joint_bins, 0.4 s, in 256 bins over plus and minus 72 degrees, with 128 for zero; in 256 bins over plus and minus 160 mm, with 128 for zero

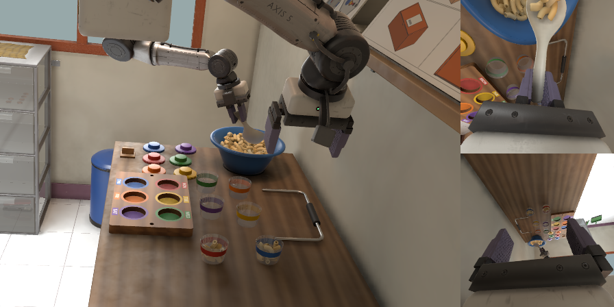R joints 46 113 -70 123 113 -60 -84, 255 -506 472, 2 31 -95, -100 7 0, 94. L joints -6 40 -22 117 28 -70 97, 387 283 226, 38 -12 -92, 81 -43 40, 18. Torso joints 629. Base. Camera -78 -1245 775, 26 88 -39, 96 -23 13

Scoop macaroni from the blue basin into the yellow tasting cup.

128 128 128 128 128 128 128 255 132 128 107 137 93 110 121 0 129 128 128 128
